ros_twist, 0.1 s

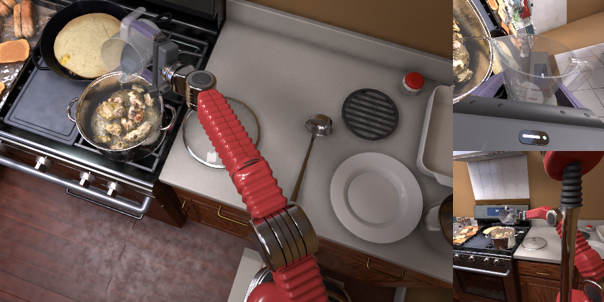R 617 736 252, 38 90 -20, 45 1 89, 116. Camera 118 287 1123, 31 11 -94, 33 -94 0

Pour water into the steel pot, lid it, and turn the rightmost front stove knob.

twist: {linear: {x: 0.001, y: 0.003, z: -0.026}, angular: {x: 0.00, y: 0.66, z: 0.00}}
gripper: {position: 0.106}
